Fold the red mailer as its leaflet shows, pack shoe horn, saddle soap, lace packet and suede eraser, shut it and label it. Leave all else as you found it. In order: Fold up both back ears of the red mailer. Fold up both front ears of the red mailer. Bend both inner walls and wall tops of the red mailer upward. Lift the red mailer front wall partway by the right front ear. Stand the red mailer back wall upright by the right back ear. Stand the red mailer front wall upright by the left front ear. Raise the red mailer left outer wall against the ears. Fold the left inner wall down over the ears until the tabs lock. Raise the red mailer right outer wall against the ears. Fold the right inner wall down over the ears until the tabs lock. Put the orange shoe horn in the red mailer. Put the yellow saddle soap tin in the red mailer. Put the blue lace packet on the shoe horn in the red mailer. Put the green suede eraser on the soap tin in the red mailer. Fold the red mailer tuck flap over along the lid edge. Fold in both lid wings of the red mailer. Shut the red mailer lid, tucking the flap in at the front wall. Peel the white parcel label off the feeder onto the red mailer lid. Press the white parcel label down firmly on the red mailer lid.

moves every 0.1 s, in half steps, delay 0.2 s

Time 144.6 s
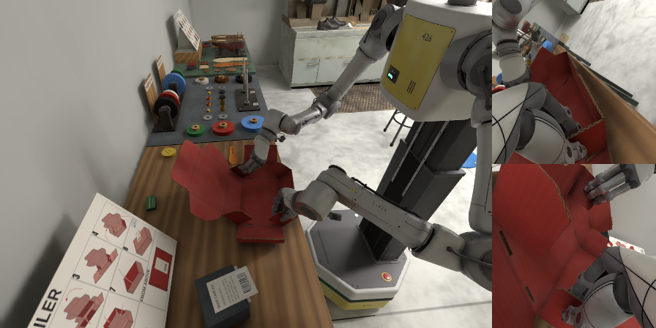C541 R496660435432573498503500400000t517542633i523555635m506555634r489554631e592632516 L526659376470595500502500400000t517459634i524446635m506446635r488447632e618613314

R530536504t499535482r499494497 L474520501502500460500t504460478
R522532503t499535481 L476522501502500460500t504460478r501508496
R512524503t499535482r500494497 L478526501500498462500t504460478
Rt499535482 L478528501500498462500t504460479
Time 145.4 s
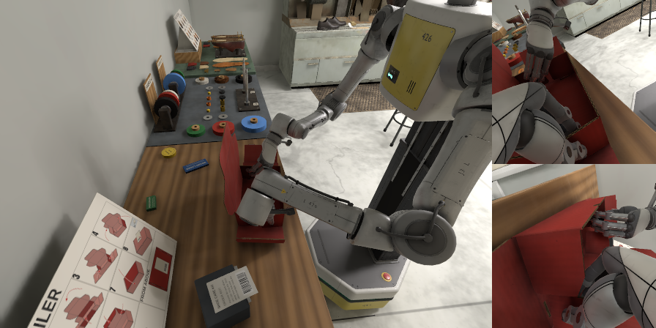C541 R502664435431573498503500400000t517542633i526555635m506554634r489553630e600635516 L516664377524597501502500400000t517458634i524445635m506446635r489447632e585605324

R506520500501500526500t499535482r500494497 Lt505460478
R504520500501500526500t499534482 Lt505460478
R502520500499500526500t499534482 Lt505460478
R500516500499500520500t499534482 Lt505460478
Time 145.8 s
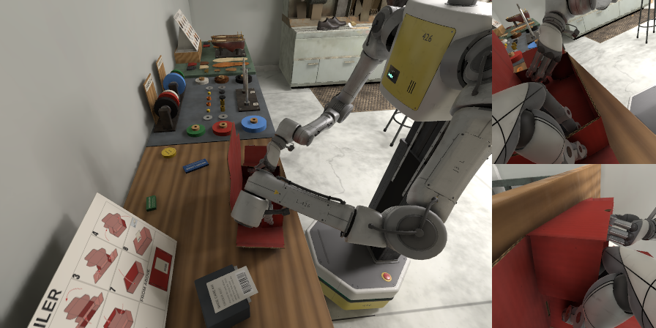C541 R503665435420560498503500400000t517542633i526556635m506555634r488553630e607637515 L516664377527596501502500400000t517458634i524445635m507446635r489447632e581605326

R500512502501500510500t498534482 Lt505460478
R500514504502500506500t505536480i494478488m500491494r501496498 Lt505460478
Rt505536480 Lt505460478
Rt504536481 Lt505460478
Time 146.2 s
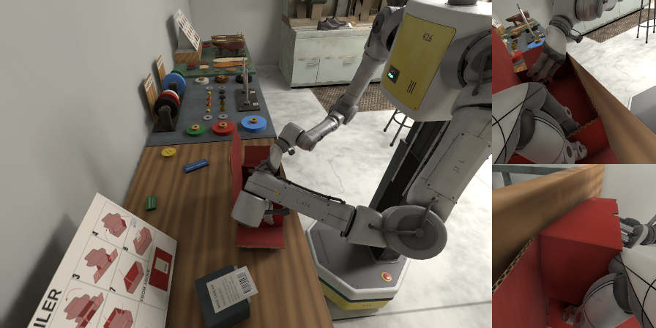C541 R503666435415552498503500400000t517543633i526556635m506555634r488554631e613638512 L516664377527596501502500400000t517458634i524445635m507446635r489447632e581605326

Rt504535481i494477488 L500500500t505460478
Rt504535481 Lt505460478
Rt504535481 Lt505460478m499512493
Rt504535481 Lt505460478
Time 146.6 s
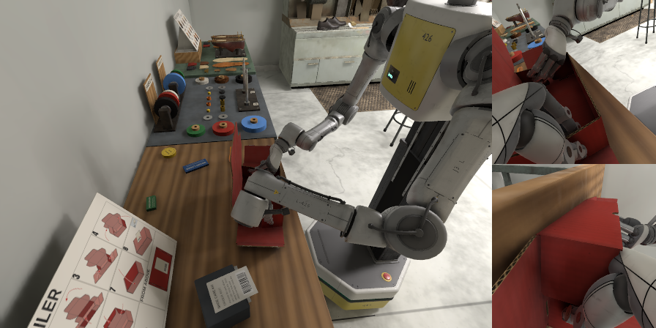C541 R503666435415552498502500400000t517543633i525556635m507555634r489554631e613638512 L516663376528596501502500400000t517458634i524445635m507446635r489447632e581605326

Rt505535481 L500498502500500500500t505460478
Rt505535481 Lt505460478
Rt505535481m499491495 Lt505460478
Rt505535481 Lt506460478
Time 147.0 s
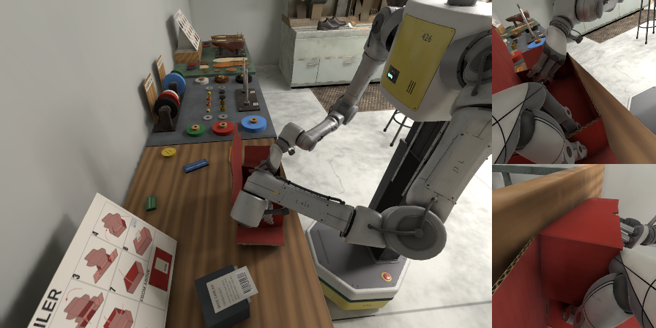C541 R503666435415552498502500400000t517543633i525556635m507555634r489554631e613638513 L516663377528596501502500400000t517458634i524445635m509446635r489447632e581605326

Rt505535481 Lt506460478
Rt505535481 L502504502t502478491i498511495m498506497r500503499
Rt505535481 L504512500t500501500i500501500m500501500r500501500
Rt505535481 L506514500i500499500m500499500r500499500
R500514502t505535481 L506514500
Rt505535481 Lt500499500i500499500m500499500r500498500
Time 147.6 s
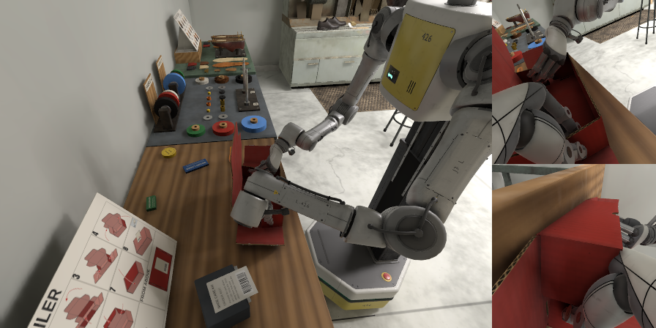C541 R503666435415552498502500400000t517543633i525556635m506555634r489554631e613638512 L516664377528596501502500400000t517459634i524445635m508446635r489447632e581605326

Rt505535481 Lt500500499i500499500m500499500r500498500
Rt505535481r500495498 Lt499504499i500495499m501495499r500495500
Rt505535481 Lt499508499i500490499m500489499r500492499
Rt505535481 Lt498510500i500487500m500488500r500488500
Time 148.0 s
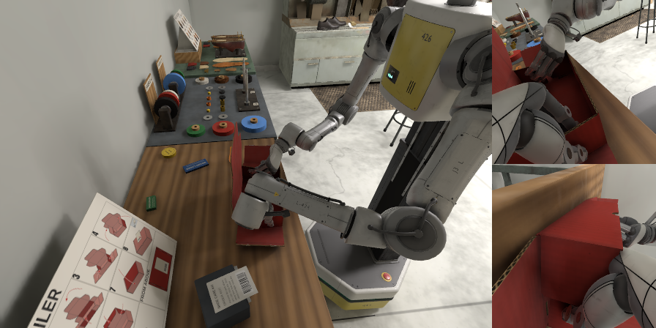C541 R503666435415552498502500400000t517543633i525556635m506555634r489554631e613638512 L517665377528596501502500400001t517461634i524443635m509444635r489445632e582605326

Rt505535481 Lt498510501i501488501m498489501r500486500
Rt505535481 Lt498510501i501489501m499489501
Rt505535481 Lt498510500i501490500m498489500r500489500
Rt505535481 Lt498510500i500490500m499489500r500488500
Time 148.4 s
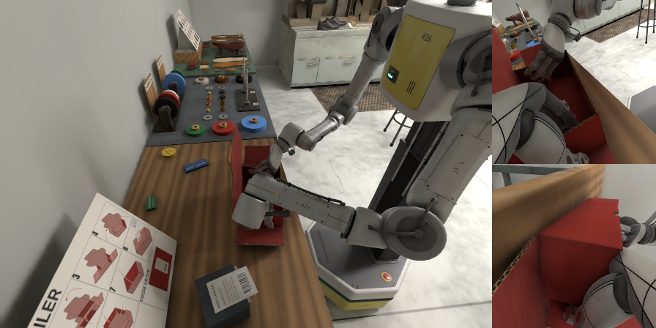C541 R503666435415552498502500400000t517543633i525556635m506555634r489554631e613638512 L517666376528596501502500400025t515471634i524430635m508430635r489432632e582605326

Rt505535481r500494497 Lt498510500i500489500m499489500r500487500
Rt505535481 Lt498511500i500489500m500489500r500487500
Rt505535481 Lt498511500i500489500m500489500r500488500
Rt505535481 Lt498511499i500489500m500489500r500489500
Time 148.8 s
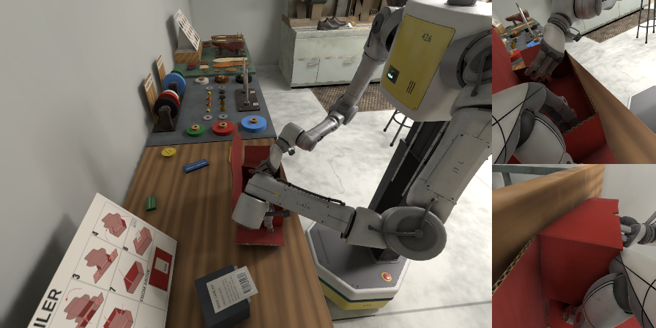C541 R503666435415552498502500400000t517543633i525556635m506555634r489554631e613638512 L517666376528596501502500400051t513484634i525416635m507416635r489417632e582605326

Rt505535481 Lt498511499i500490500m500489500r500489500
Rt505535481 Lt498511500i500490500m500490500r500489500
Rt505535481 Lt498511500i500490500m500490500r500489499
Rt505535481 Lt499508499i500490500m500490500r500490499
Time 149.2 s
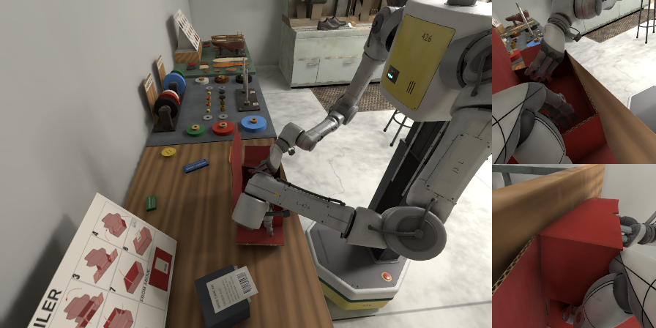C541 R503666435415552498502500400000t517543633i525556635m506555634r489554631e613638512 L517666376528596501502500400079t511498634i525402635m507402636r489401632e582605326

Rt505535481 Li500496500m500492500r500493500
Rt505535481 Li500497500r500496500
Rt505535481 Lt500501500
Rt505535481
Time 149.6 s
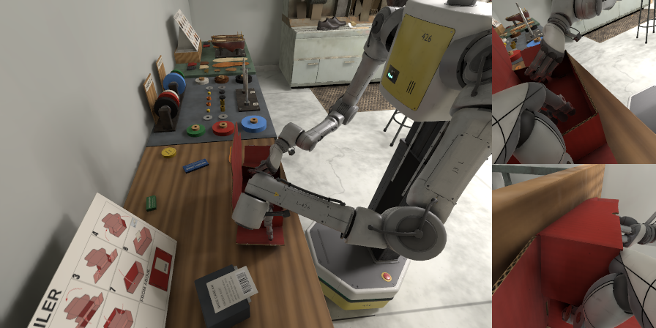C541 R503666435415552498502500400000t517543633i525556635m506555634r489554631e613638512 L517666376528596501502500400103t509509633i525389635m507389636r489388631e582605326

Rt505535481
Rt505535481
Rt505535481
Rt505535481
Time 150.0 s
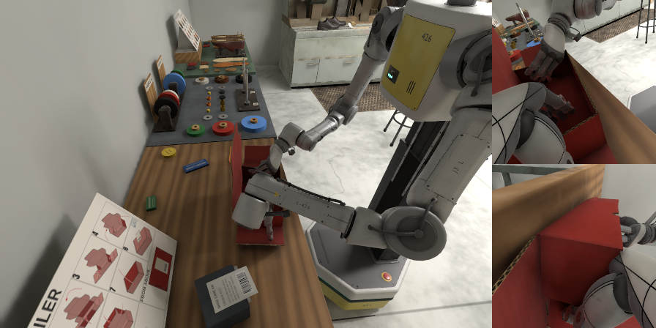C541 R503666435415552498502500400000t517543633i525556635m506555634r489554631e613638512 L517666376528596501502500400103t509510633i525388635m507387636r489387631e582605326

Rt505535481
Rt505535481 L500496502
Rt505535481 L500494502
Rt505535481 L500488502
Rt505535481 L502478500
Rt505535481 L502464502502500504500
Rt505535481 L500452504507502510500
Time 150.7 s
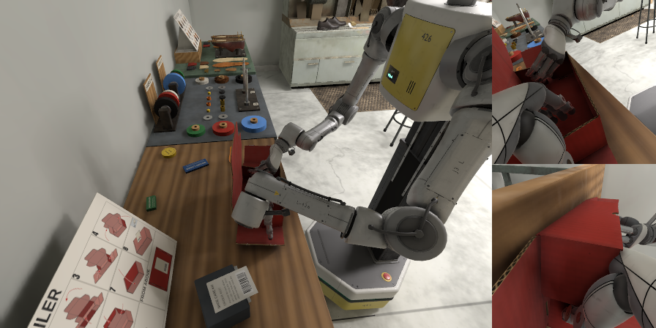C541 R503666435415552498502500400000t517543633i525556635m506555634r489554631e613638512 L517664377528596501502500400103t509510633i525388635m507387636r489387631e582605326

Rt505535481i494478488 L500444508511506515500
Rt505535481 L498442508513506515500
Rt505535481 L498442502513506515500
Rt505535481i494478489 L494444494513504515500
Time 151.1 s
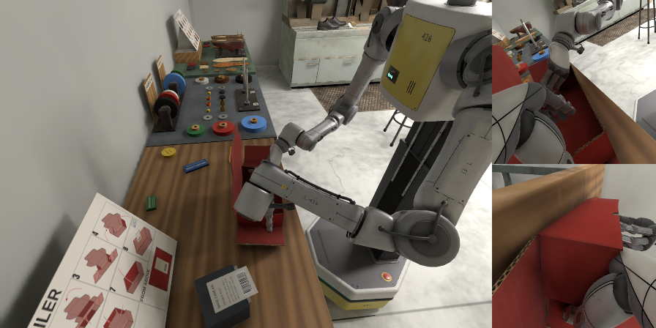C541 R503666435415552498502500400000t517543633i526556635m506555634r489554631e613638512 L516654378520598506500506400103t509510633i525388635m507387636r489387631e584603322

Rt505535481 L491452482513502515500
Rt505535481 L488464467513502513500
R500514504t505535481 L484474457511500511500
Rt505535481i495477488 L484478453510498508500
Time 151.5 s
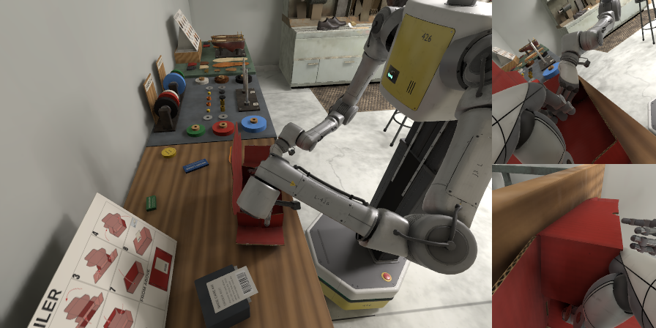C541 R503666435415552498502500400000t517543633i525556636m506555634r489554631e613638512 L514643375509598515496515401103t509510633i525388635m507387636r489387631e587601318

Rt505535481 L484482451508498506500
Rt505535481i495477488 L484486451508498506500
Rt505534481 L485492447510500505500
Rt505534481 L485502441512500503500
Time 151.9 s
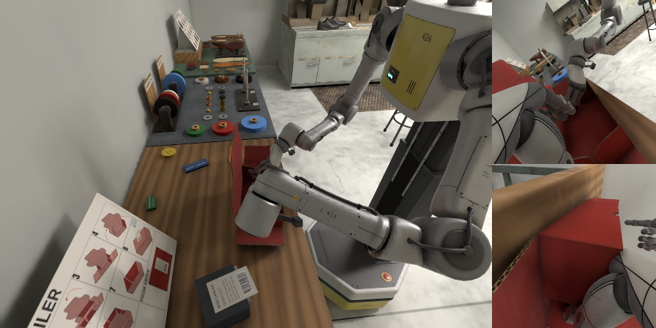C541 R503666435415552498503500400000t517543633i524557636m506555634r489554631e613638513 L510639365503597522496522403103t509510633i525388635m507387636r489387631e589599314

Rt505534481 L487518445512500501500
Rt505534482 L490536457514500501500
Rt505534482 L495552476516500499500
Rt505534482 L500560492518500499500
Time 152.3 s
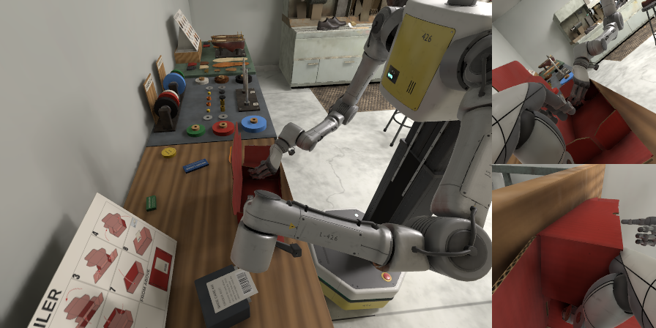C541 R503666435415552498503500400000t518543632i525557636m506555634r489554631e613638513 L507641354501595531495531405103t509510633i525388635m507387636r489387631e588597314

Rt505534482 L502562504516500499500
Rt505534482 L502562506516500499500
Rt505534482 L502560504516500499500
Rt505534482 L502560504516500501500
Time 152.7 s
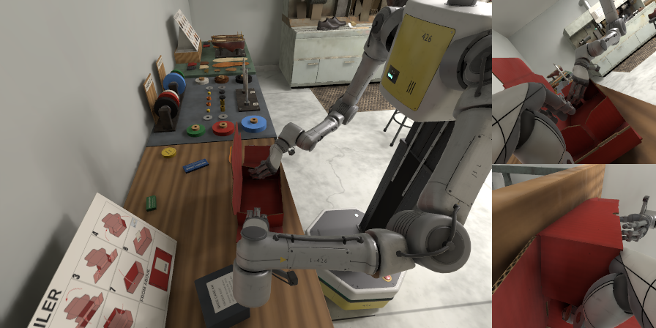C541 R503666435415552498502500400000t518543633i525557636m506555634r489554631e613638513 L507653352502590544495544410103t509510633i525388635m507387636r489387631e584601319

Rt505534482 L501544514514500501500
Rt505534482 L502518530512500499500
Rt505534482 L504498538510500499500
Rt505534482 L506496542512500499500
